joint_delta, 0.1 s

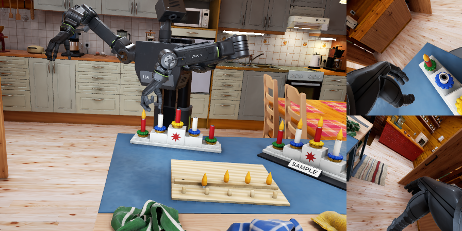R joints -14 128 26 114 101 -54 45, 494 -282 336, 0 0 -100, 100 0 0, 81, tips 13 -10 103, 18 89 104, 3 90 105, -11 90 102, -24 88 86. L joints 118 51 -119 110 110 -58 -15, 467 173 183, -12 26 -96, -38 88 28, 30, tips 13 -18 104, 20 -60 106, 5 -60 105, -8 -33 56, -18 -33 50. Torso joints 709. Base. Camera 1519 724 480, -88 -39 -26, -42 91 7

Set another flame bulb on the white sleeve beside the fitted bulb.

R500500499501498501501500 L498561455451426554647499t500500500i500500500m500500500r500500500l500500500 T501 B500500500
